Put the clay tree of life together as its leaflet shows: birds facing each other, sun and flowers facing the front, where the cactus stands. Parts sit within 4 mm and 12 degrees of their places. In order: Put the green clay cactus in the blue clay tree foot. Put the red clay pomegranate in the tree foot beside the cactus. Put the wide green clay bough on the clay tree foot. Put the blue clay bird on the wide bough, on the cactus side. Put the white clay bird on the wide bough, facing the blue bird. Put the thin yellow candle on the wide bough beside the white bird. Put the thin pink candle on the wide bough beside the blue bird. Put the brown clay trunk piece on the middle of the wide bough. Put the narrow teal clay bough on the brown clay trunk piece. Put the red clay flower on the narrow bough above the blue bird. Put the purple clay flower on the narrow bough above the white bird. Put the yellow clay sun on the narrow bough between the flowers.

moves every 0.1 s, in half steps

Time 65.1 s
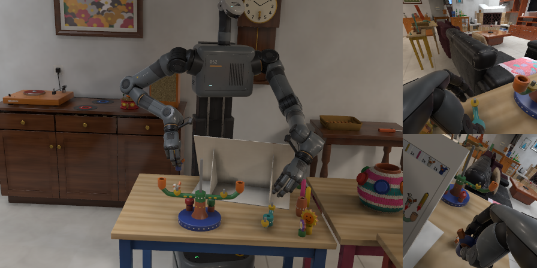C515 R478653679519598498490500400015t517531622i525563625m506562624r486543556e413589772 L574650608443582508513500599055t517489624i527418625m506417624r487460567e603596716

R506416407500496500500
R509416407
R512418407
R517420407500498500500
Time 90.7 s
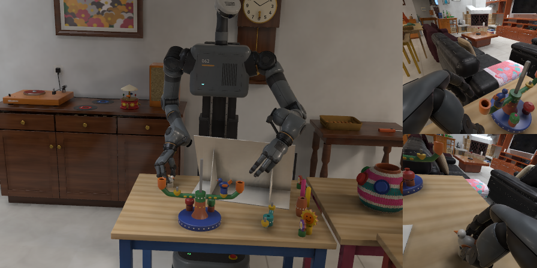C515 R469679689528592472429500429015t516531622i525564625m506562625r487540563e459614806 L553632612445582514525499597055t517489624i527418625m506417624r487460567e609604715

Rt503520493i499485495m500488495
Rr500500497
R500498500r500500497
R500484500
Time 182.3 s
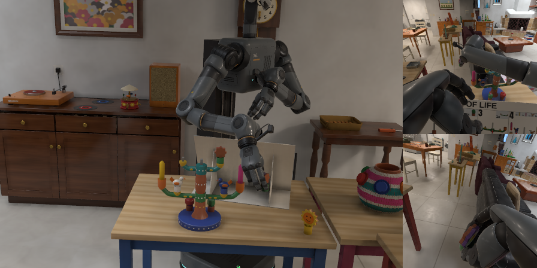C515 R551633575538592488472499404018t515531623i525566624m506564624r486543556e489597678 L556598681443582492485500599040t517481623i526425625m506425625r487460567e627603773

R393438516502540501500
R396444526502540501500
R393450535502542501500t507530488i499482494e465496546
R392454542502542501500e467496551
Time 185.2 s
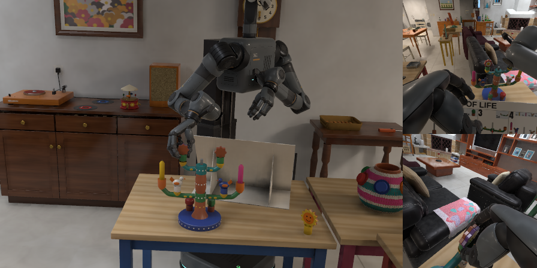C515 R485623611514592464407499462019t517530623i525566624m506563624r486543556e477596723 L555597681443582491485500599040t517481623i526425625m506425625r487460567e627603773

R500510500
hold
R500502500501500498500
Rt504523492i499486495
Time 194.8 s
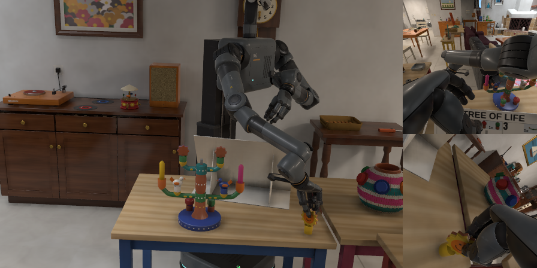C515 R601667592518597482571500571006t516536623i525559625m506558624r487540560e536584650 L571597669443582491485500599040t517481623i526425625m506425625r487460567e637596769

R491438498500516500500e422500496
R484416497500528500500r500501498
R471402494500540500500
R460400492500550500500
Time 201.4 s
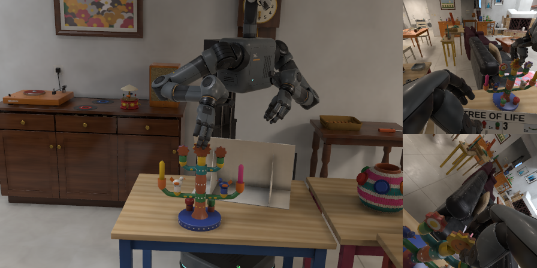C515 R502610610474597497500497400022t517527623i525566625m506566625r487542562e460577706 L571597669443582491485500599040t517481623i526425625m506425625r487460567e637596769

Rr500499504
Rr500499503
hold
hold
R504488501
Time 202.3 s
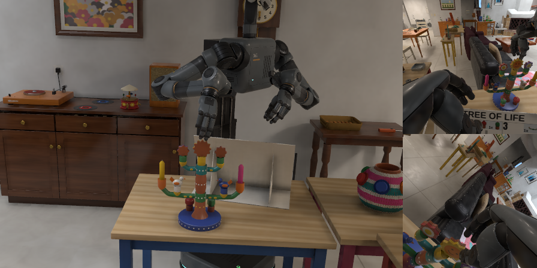C515 R504600610477597497500497400023t517527624i525566625m506566625r487540567e460577703 L571597669443582491485500599040t517481623i526425625m506425625r487460567e637596770

R420442479500496466500t500499500i500501500
R382464475501494459500t500497500i500503500m500503500
R370482473501494456500t500499500i500501500m500501500
R370496473502494454500t500496500i500504500m500503500
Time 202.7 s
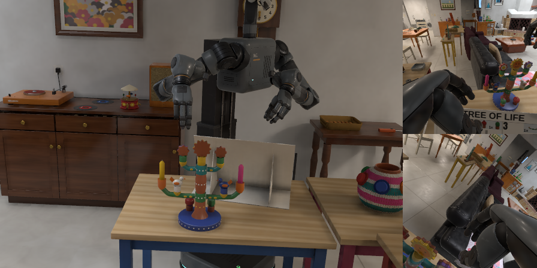C515 R484591604505600498503498400028t517525624i526569625m506569625r487540567e461580709 L571597669443582491485500599040t517481623i526425625m506425625r487460567e637596770

R373504472504496456500t500499500i500501500m500501500
R375512471504496456500t500496500i500504500m500504500
R378518473503496457500t500499500i500501500m500501500
R384526479503496460500t500496500i500504500m500504500
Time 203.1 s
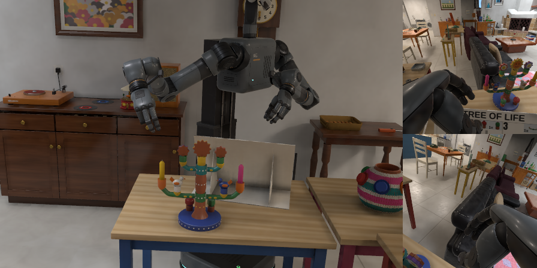C515 R458593599537593502506500400034t516522624i526572625m506572625r487540567e461579702 L571597669443582491485500599040t517481623i526425625m506425625r487460567e637596770

R397532485502498464500t500499500i500501500m500501500
R421526490502498473500t500497500i500503500m500503500
R450512494502500483500
R476502498501500493500
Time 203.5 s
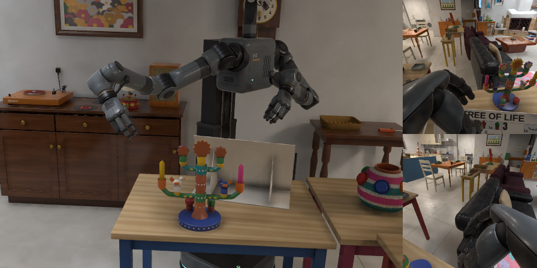C515 R441598596557582504508500400039t516520623i526575625m506574625r487540567e461572690 L571597669443582491485500599040t517481623i526425625m506425625r487460567e637596770

R492498501
R499498502
hold
hold
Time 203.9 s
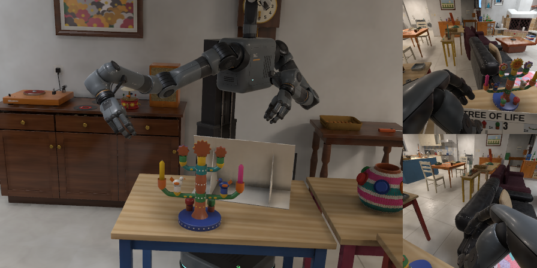C515 R440597596557582504508500400040t516519623i526575625m506575625r487540567e461571689 L571597669443582491485500599040t517481623i526425625m506425625r487460567e637596770

hold
hold
hold
hold
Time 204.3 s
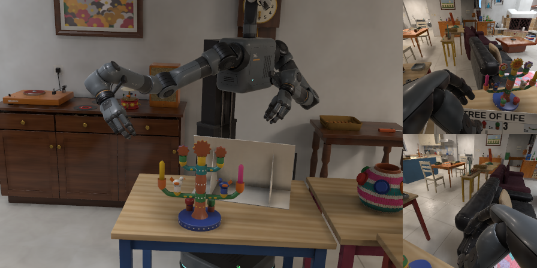C515 R440597596557582504508500400040t516519623i526575625m506575625r487540567e461571689 L571597669443582491485500599040t517481623i526425625m506425625r487460567e637596770

hold
hold
hold
hold
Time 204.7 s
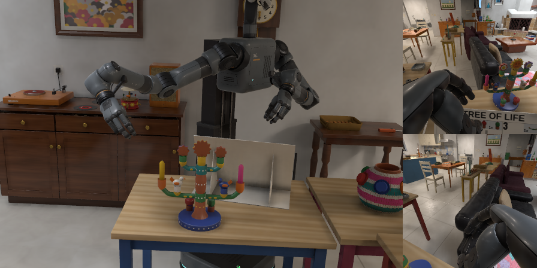C515 R440597596557582504508500400040t516519623i526575625m506575625r487540567e461571689 L571597669443582491485500599040t517481623i526425625m506425625r487460567e637596770

done
